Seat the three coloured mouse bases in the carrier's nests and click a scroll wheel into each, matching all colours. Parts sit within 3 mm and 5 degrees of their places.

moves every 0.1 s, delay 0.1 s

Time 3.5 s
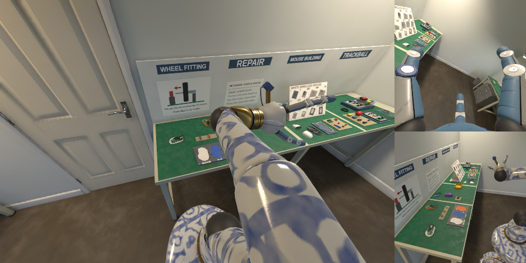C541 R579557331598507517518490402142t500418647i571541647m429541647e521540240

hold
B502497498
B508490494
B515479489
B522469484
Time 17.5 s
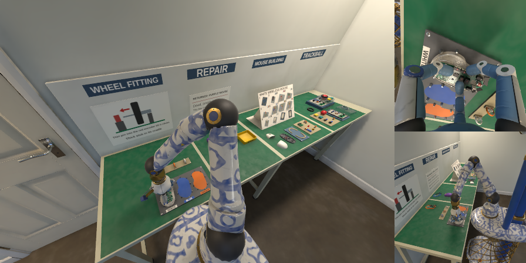C541 R458672325500600500466500594028t500478631i519510632m480510632e515551324

R500506500
R499505500t500500501i497500499m502500499
R499503500
hold
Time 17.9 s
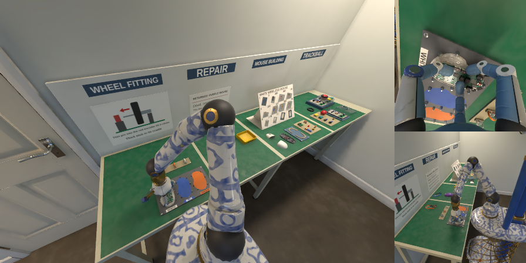C541 R458675325500600500466500594028t500478630i519510632m480511632e513553325

Rm503499499
Ri496499498m504499498
Rt500500501i497499499m503499499
Rt500500501i499500499m501500499
Rt500499500i501500500m499500500
Rt500498500i501501500m499501500
Rt500497500i502501500m498501500
Rt500496501i503502501m497502501
Rt500496501m497502501
Rt500496501m496503501
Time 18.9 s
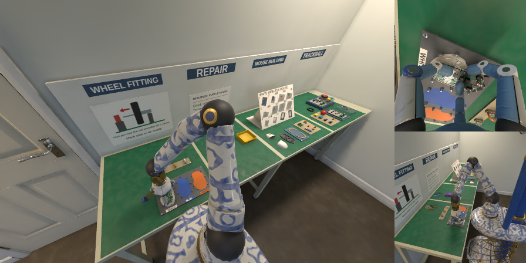C541 R458675325500600500466500594031t500477630i521511632m479511631e513553326

Ri501501500
Rt500497502
Rt500500501m497502502
Rt500501500
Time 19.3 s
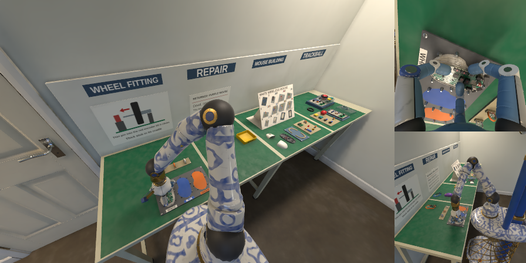C541 R458675325500600500466500594037t500473631i523512632m477513631e513553326

R500497501
R500487502t500501500
R501475506500502501500i501501500m499500501
R501468517502510503500t500500501m501500500
R501467528504518505500t500499501
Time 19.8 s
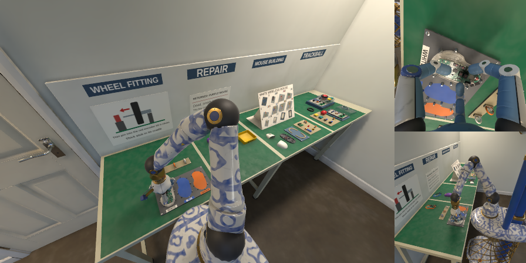C541 R458670326500600500467500594038t500474631i523512632m475514633e517550323

R500474531505525508500t500499501i501501500
R500484531506529511500t500499501
R501491530507530512500
R501495530507530513500e494488476
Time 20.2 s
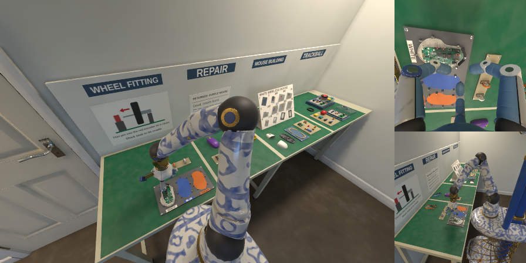C541 R458659338490599509500491600039t500473632i524513632m476514633e523544313

R500497530505529514500e491491481
R500498532504530514500e490494488
R500499532503530513500
R500500532502529513500
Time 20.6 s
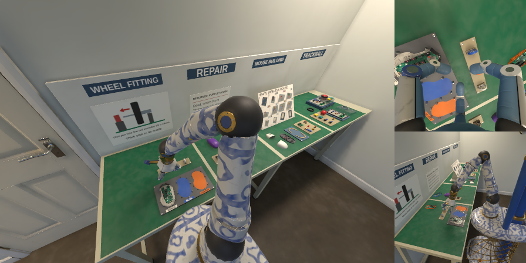C541 R458657352478595523545489588039t500473632i524513632m476514633e520540306

R500500533500530514500
R500500533498530513500
R500500534496530512500
R500500535494530510500
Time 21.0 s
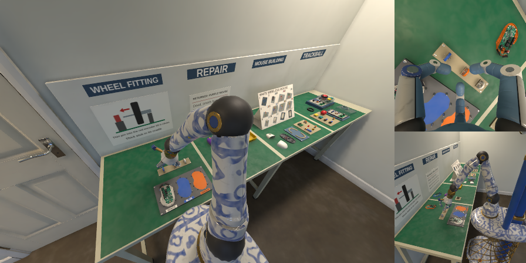C541 R458657366473590534580501560039t500473632i524513632m476514633e516541307

R500499535492530509500
R499499535491531508500
R499499534489530506500
R498500533488529504500e500519527
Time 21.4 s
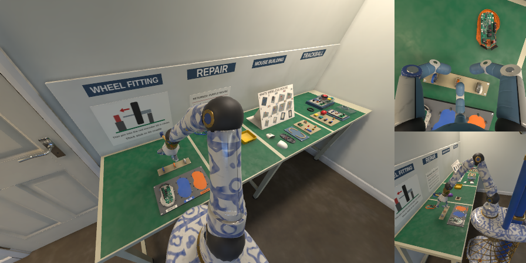C541 R458657381476590535597518518039t500473632i524513632m476514633e514545315

R499500533487530503500e501523531
R499499533487530502500e501526533
R499500533487529500500e498530534
R499502533486529499500e493536534
